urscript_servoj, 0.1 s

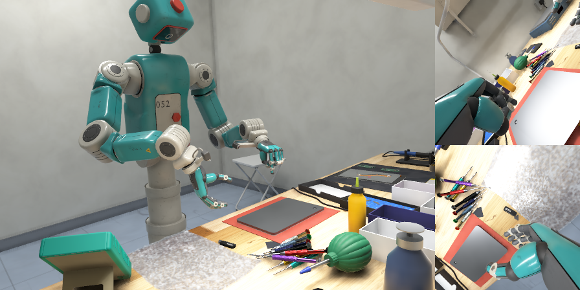R joints 40 30 -38 82 63 -70 130, 409 -76 111, 30 88 -36, -1 -37 -93, 44, tips 10 4 82, 14 58 83, 2 58 82, -8 58 81, -18 58 72. L joints 6 20 -11 111 20 -49 6, 380 118 112, 34 -17 -93, -91 20 -37, 0, tips 14 -29 53, 11 -31 82, 4 -29 49, -7 -26 44, -15 -25 39. Torso joints 377. Camera 953 -549 343, -75 63 -17, 65 76 -7
servoj([0.6931, 0.5307, -0.6680, 1.4369, 1.0998, -1.2239, 2.2665]) # right
rq_move(77) # right
set_thumb([0.010, 0.004, 0.082]) # right
set_index([0.014, 0.058, 0.083]) # right
set_middle([0.002, 0.058, 0.082]) # right
set_ring([-0.008, 0.058, 0.081]) # right
set_little([-0.018, 0.058, 0.072]) # right
servoj([0.1006, 0.3433, -0.1918, 1.9447, 0.3562, -0.8550, 0.1107]) # left
rq_move(255) # left
set_thumb([0.014, -0.029, 0.053]) # left
set_index([0.011, -0.031, 0.082]) # left
set_middle([0.004, -0.029, 0.049]) # left
set_ring([-0.007, -0.026, 0.044]) # left
set_little([-0.015, -0.025, 0.039]) # left
set_torso([0.377])

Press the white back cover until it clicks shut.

servoj([0.6946, 0.5297, -0.6681, 1.4347, 1.1002, -1.2244, 2.2654]) # right
rq_move(79) # right
set_ring([-0.008, 0.059, 0.081]) # right
servoj([0.0597, 0.3824, -0.1522, 2.0930, 0.3751, -0.9546, 0.1460]) # left
set_thumb([0.015, -0.030, 0.053]) # left
set_middle([0.004, -0.029, 0.050]) # left
set_ring([-0.007, -0.026, 0.045]) # left
set_little([-0.015, -0.026, 0.040]) # left
